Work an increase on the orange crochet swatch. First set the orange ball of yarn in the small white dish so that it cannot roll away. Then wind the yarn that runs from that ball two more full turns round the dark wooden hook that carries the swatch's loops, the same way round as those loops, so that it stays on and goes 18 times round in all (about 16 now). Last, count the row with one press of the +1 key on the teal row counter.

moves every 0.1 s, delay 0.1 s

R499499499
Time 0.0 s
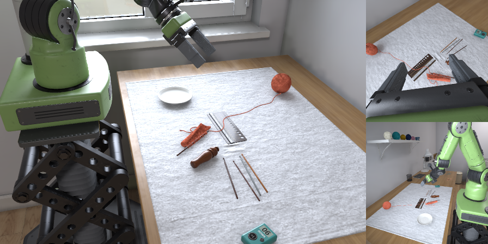C534 R516590454568567470468491406094e448494482

R504501503500499500500
R511505511501497499500
R519509520501495499500
R526513528501493499500
R531515533502491499500
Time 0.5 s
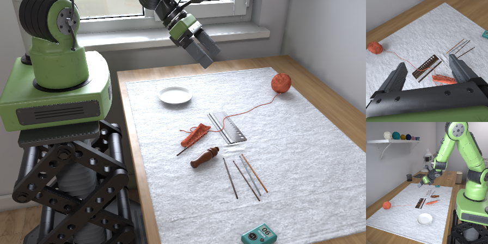C534 R524594462571567475474492404094e453499487

R533516535502490499500
R533516535502490499500
R533516535502491499500
R533516536502491498500
R533516536502490498500
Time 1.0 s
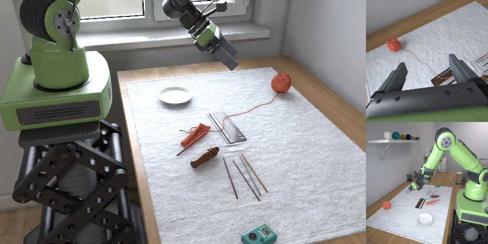C534 R542604481575566489490495401094e463511492

R532516536502490499500
R532516536502490499500
R533517535502490498500
R533517535502490498500
R533519532502491499500
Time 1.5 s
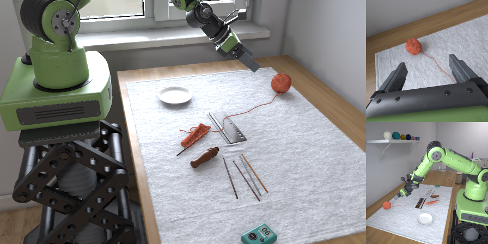C534 R560614501577564505508498400094e474526495

R533523528502491499500
R531525521502492499500
R527525513
R519520506501498499500
R511513503
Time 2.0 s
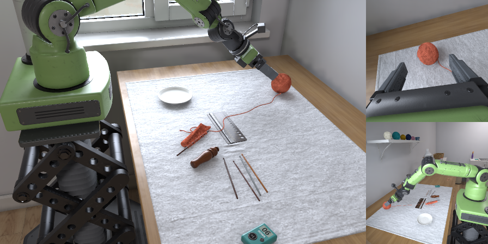C534 R575627511576563514518500402094e483545493

R506506500
hold
R500499499
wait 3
R499498499
R499497498
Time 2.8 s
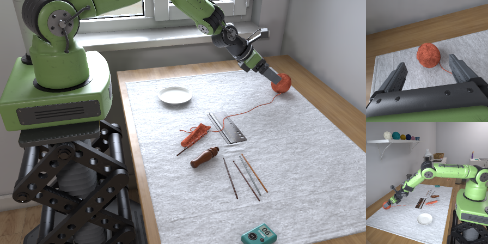C534 R577629511576563514518500402094e485548493

R499496498
hold
hold
R500500499
R506506499
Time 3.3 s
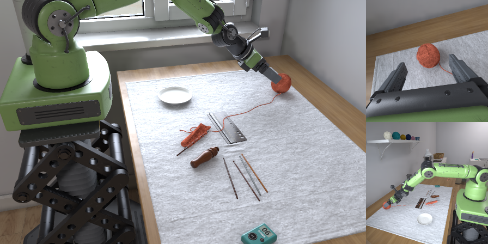C534 R577629511576563514518500402094e485548493

R514513498
R522519499
R524520501
R519516501
R513509501
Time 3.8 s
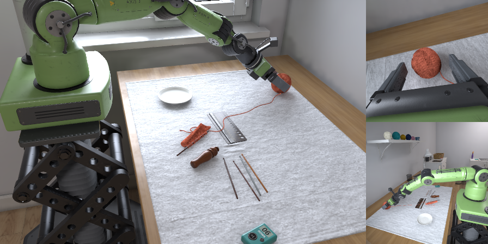C534 R587638511576563514518500402094e490566486

R506503500
R501500499
hold
hold
R499498499500500500462
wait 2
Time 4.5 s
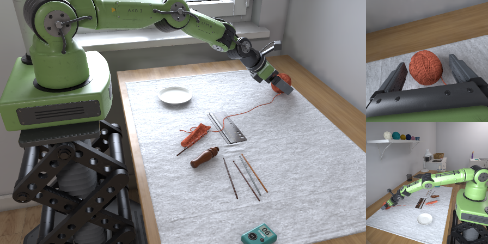C534 R589639512576563514518500402094e490570485

hold
hold
hold
hold
hold
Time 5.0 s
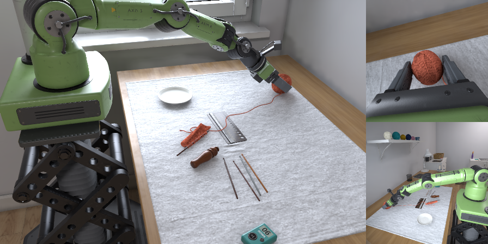C534 R589639512576563514518500402065e490570485

hold
hold
hold
hold
R496488498500501501500
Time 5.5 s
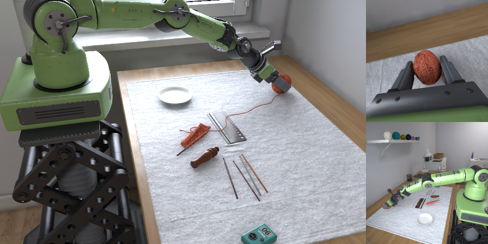C534 R589639512576563514518500402058e490570485

R490477497500502502500
R478469496500503503500
R465470494500504504500
R454477493500505505500
R448488491500505505500
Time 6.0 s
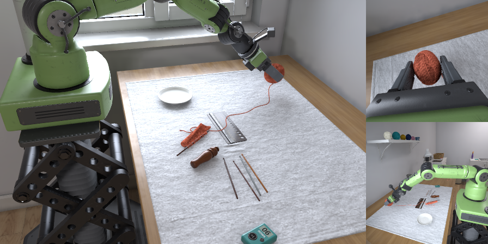C534 R578628510574567511514501401058e486551491

R446496490499505506500
R445499491499505506500
R445500491500506505500e477474510
R444500491500506505500e478476508
R444500491499505505500
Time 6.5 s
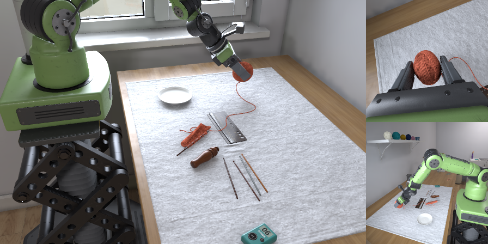C534 R547626506567574503503502400058e471529499

R444500491499505506500
R444501492500505506500
R444501491500505505500
R445500491499505505500
R446500492499505505500
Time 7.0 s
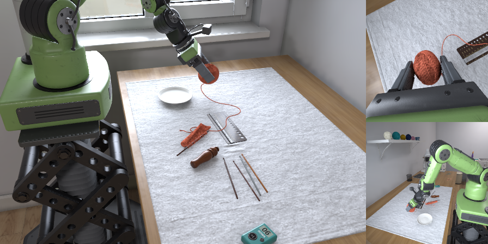C534 R517626502560580498495501400058e458520504

R451500492500505505500
R458500493500504504500
R471500494499503503500
R481500497
R491499498
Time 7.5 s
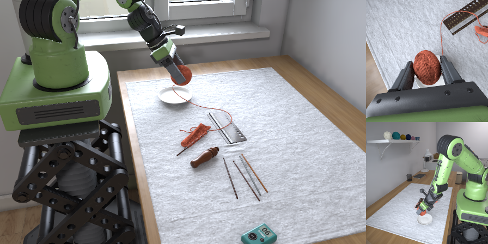C534 R499627499555583494489500401058e448516506

R497499498
hold
hold
R498503498
R495509497
R493514496
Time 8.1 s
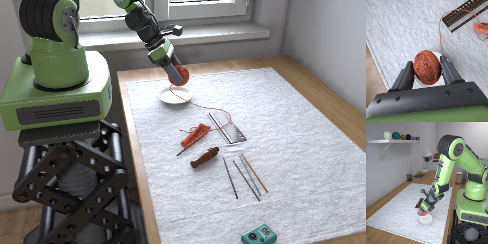C534 R497628499555583493489500401058e448518508

R492517496
R494518497
R496516498
R498511499
R499506499
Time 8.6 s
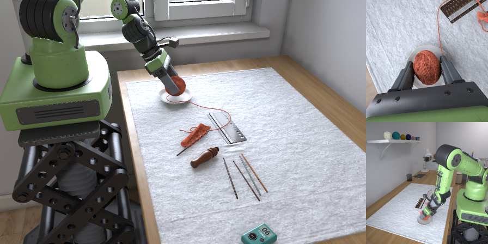C534 R495637498555583493489499401058e448528513

R499502499
hold
R500499499
hold
hold
hold
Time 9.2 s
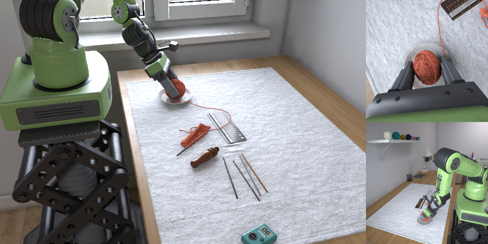C534 R495639498555583493489500401058e448529513

R499498499501500500524
hold
hold
hold
hold
